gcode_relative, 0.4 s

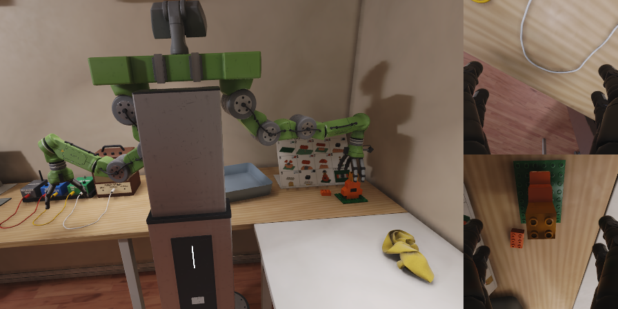R 209 -756 140, -1 7 -100, -100 -3 1, 126, tips 18 -74 147, 18 74 147, -18 74 147, -18 -74 146. L 155 567 136, 0 0 -100, 51 -86 0, 126, tips 18 74 147, 18 -74 147, -18 -74 147, -18 74 147. Base. Camera -912 -102 673, 94 -6 -33, -8 -100 -4

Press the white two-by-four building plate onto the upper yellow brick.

T1 G91 G1 X12.5 Y24.5 Z34.6 A0.1 B0.0 C-3.5 S118.9
T1 M100 (thumb) -0.1 9.2 0.2
T1 M100 (index) 0.0 -9.2 0.3
T1 M100 (middle) 0.0 -7.3 0.1
T1 M100 (ring) 0.0 9.1 0.4
